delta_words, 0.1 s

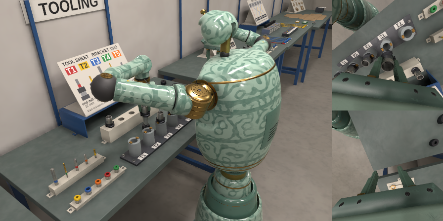R 266 533 1588, -1 100 0, -78 -1 63, 54. L -121 582 1089, 0 100 2, -99 0 -15, 31. Base. Camera 1602, -2 48 88, 100 4 0

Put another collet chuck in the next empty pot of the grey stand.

R right 0 L right 9 down 27 near 7 tipnear 1 ccw 1 close 10 B500500500
